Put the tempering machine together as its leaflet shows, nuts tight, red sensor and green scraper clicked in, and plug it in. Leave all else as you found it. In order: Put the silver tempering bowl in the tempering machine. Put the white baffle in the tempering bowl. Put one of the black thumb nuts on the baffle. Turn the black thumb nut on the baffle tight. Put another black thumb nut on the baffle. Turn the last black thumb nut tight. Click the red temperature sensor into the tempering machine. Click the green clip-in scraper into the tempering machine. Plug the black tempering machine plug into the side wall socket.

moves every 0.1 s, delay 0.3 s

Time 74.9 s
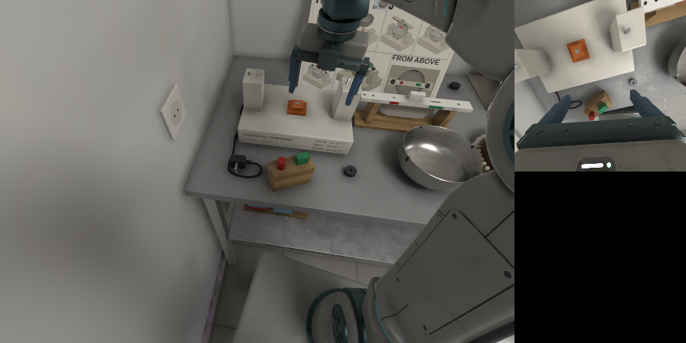C556 R534587357500600499595499469110e547520270

hold
B500500498
B500500492
B500500483
B500500474
R501500500 B500500466
R501500500 B500500458
B500500451
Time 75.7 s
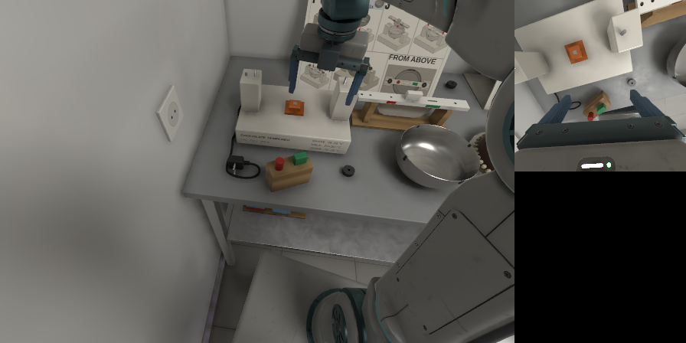C556 R534587357500600499595499469110e547520270

R501500500 B500500445
B500500440
B500500434
B500500428
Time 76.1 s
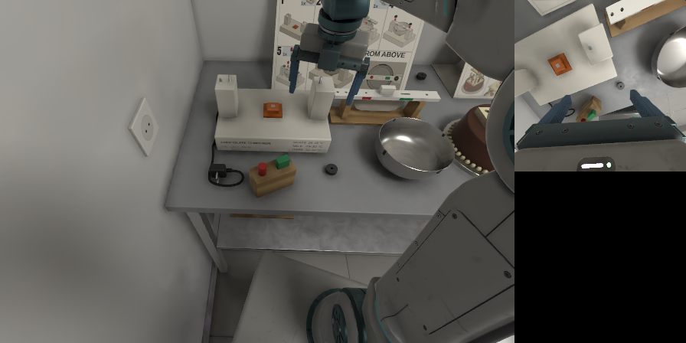C556 R534587357500600499595499469110e547520270

R501500500 B500500424
B500500420
B500500418
B500500415
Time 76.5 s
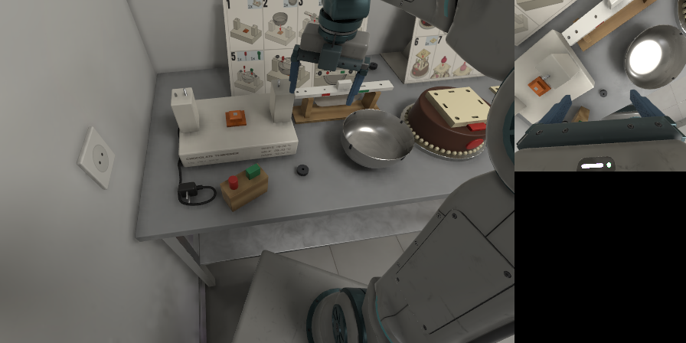C556 R534587357500600499595499469110e547520270

B500500414
B500500414
B500500415
B500500416
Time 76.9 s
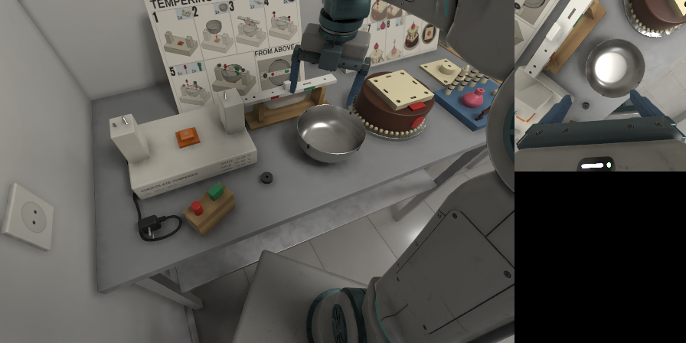C556 R535587357500600499595499469110e547520270

B500500418
B500500422
B500500426
B500500430
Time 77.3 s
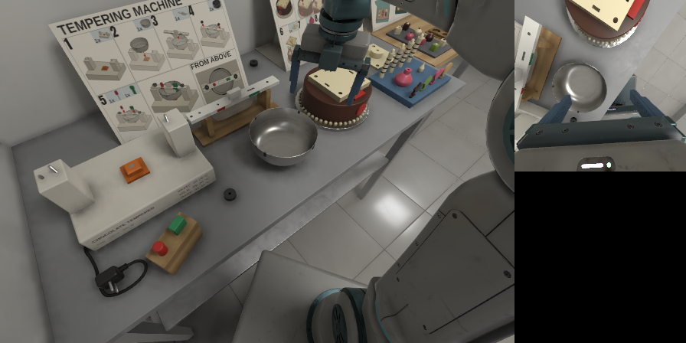C556 R535587357500600499595499469110e547520270

B500500436
B500500442
B500500449
R499500500 B500500455
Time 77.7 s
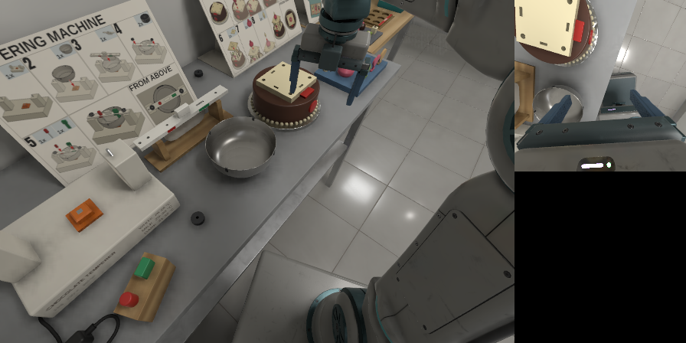C556 R535587357500600499595499469110e547520270

B500500463
B500500471
B500500480
B500500488
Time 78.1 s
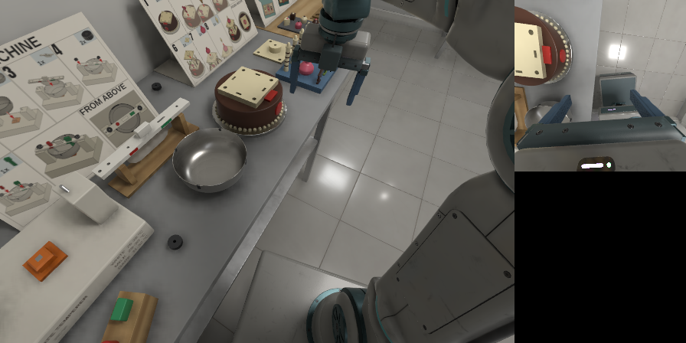C556 R534587357500600499595500469110e547520270

R499499500 B501500495
B509500499
R500500500 B522500500
B537500501
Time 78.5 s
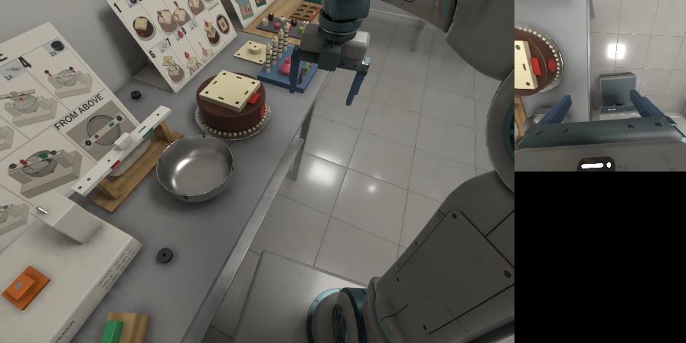C556 R534587357500600499595500469110e547520270

B549500500
B557500500
B561500500
R500500500 B560500500
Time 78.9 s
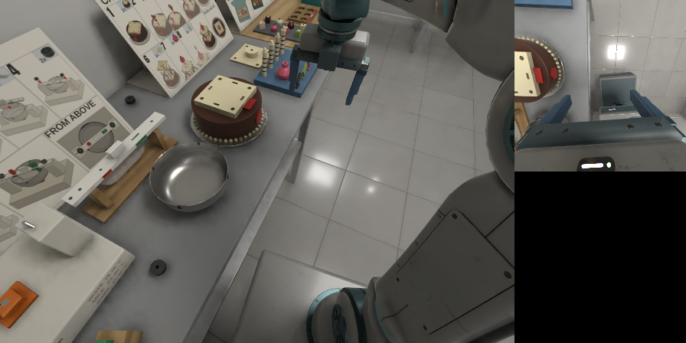C556 R534587357500600500595499469110e547520270

B555500500
B545500500
B533500500
B518500500
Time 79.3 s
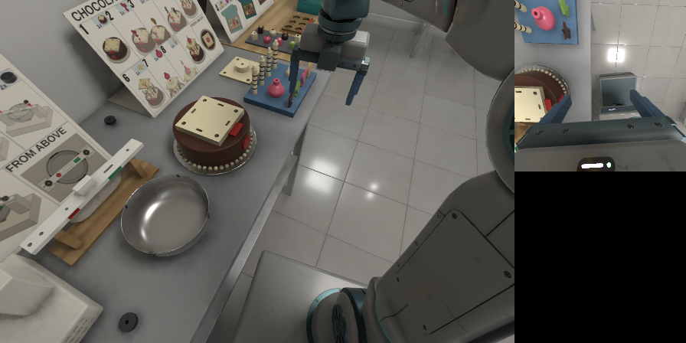C556 R534587357500600499595499469110e547520270

B505500502
B500500507
B500500515
B502500523
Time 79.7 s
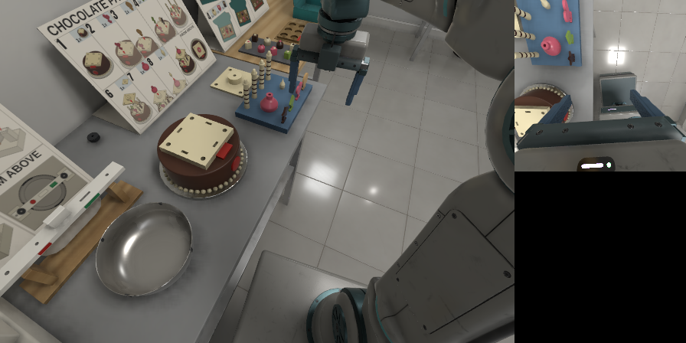C556 R534587357500600499595499469110e547520270

B503500530
R499500500 B504500537
B504500544
B505500550
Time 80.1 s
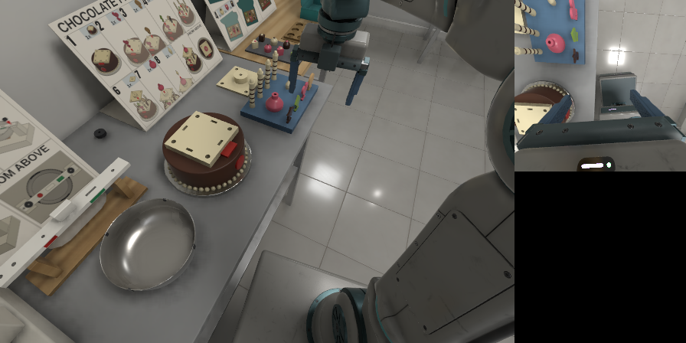C556 R534587357500600499595499469110e547520270

B506500556
R500500500 B506500562
B506501567
B507501571
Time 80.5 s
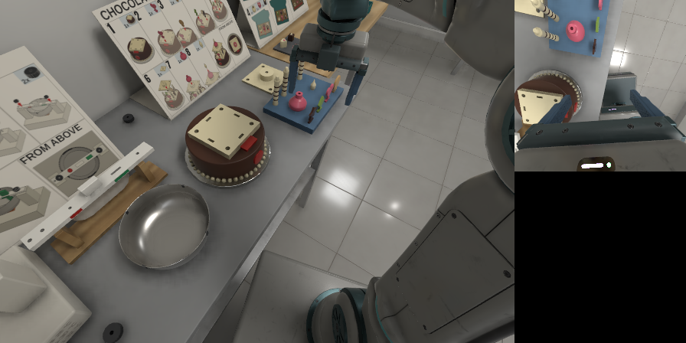C556 R534587357500600499595499469110e547520270

B508501575
R500500500 B508501579
B508501582
B508501584
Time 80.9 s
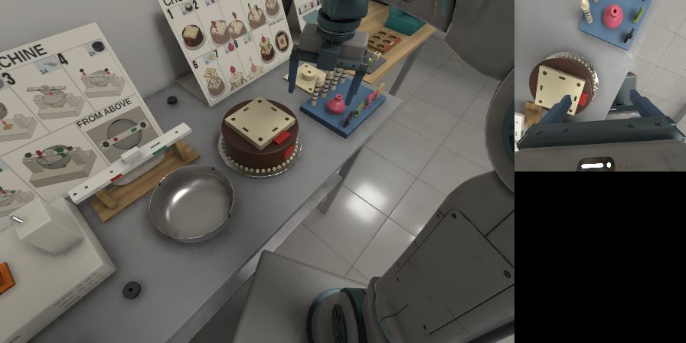C556 R534587357500600499595499469110e547520270

B508501585
B508501586
B508501586
B509501586
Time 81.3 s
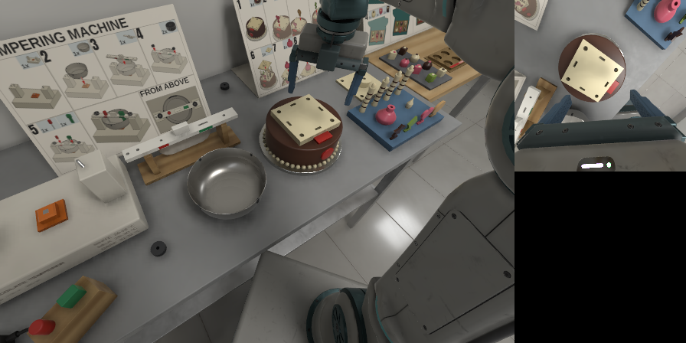C556 R534587357500600499595499469110e547520270

B509501585
R500500500 B508501582
B507501579
B507501576
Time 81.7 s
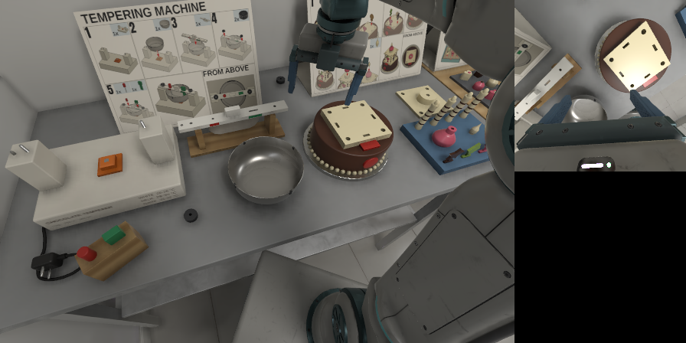C556 R534587357500600499595499469110e547520270

B507501573
B507501568
B506501562
B505501557
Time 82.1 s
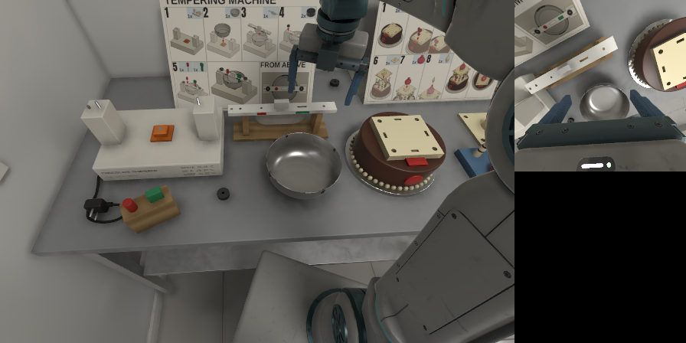C556 R534587357500600499595499469110e547520270

B505501551
B504501545
R501500500 B504501538
B503501532
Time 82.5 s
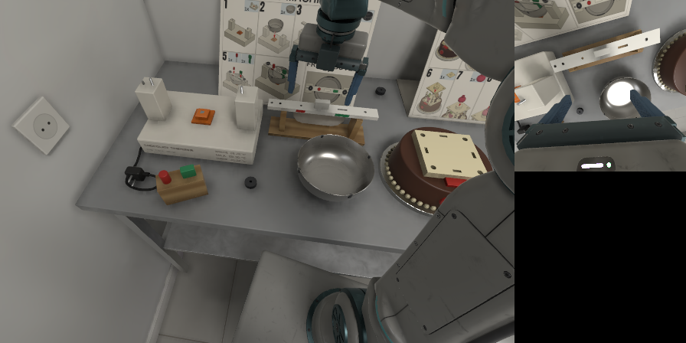C556 R534587357500600499595499469110e547520270

B502501525
B501501517
R501500500 B501501509
hold
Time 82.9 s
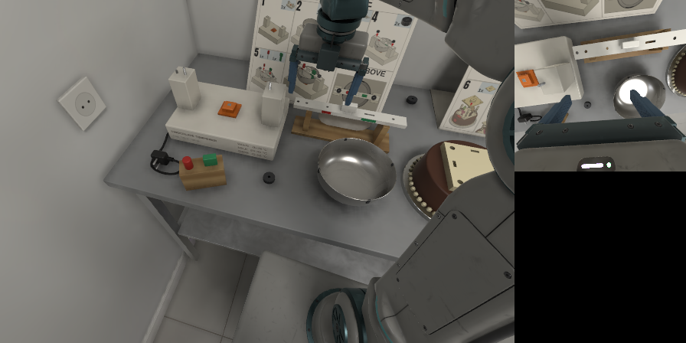C556 R534587357500600499595499469110e547520270

hold
hold
hold
B500500500
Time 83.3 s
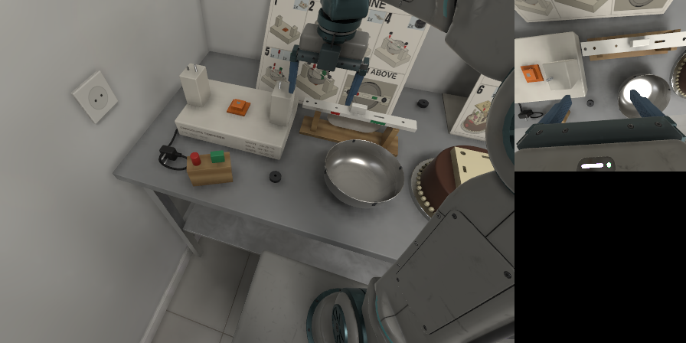C556 R534587357500600499595499469110e547520270

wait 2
R500501500e500494501
Re500491501
Re500489501
Re500489502
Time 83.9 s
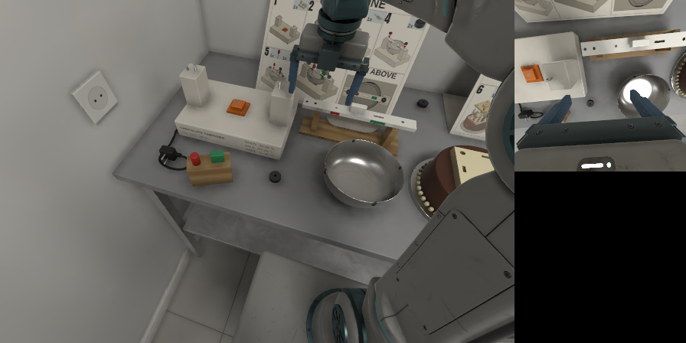C556 R534587357500600499595499469110e547520270

Re500487502
Re500485503
Re500484503
Re500482504
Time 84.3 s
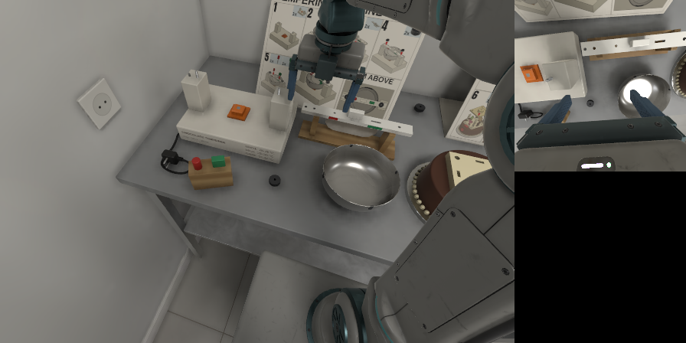C556 R534593357500600499595499469110e547521271

Re500481505
Re500480506
R500501501e500480506
Re500480507
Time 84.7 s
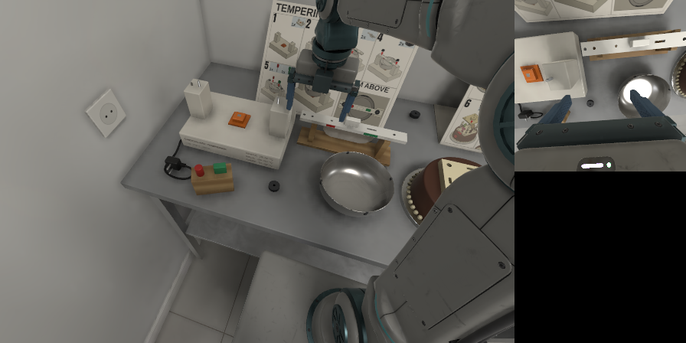C556 R534600357500600499595499469110e547522272

Re500480507
Re500480507
Re501481508
Re501481508
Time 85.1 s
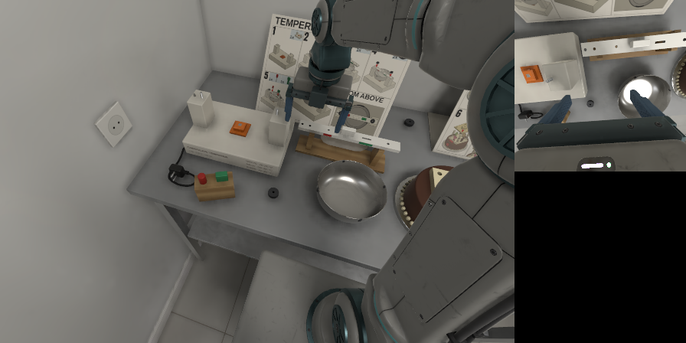C556 R534609357500600499595499469110e547522275

Re500481508
Re500481509
Re500482510
R501499500e500482510
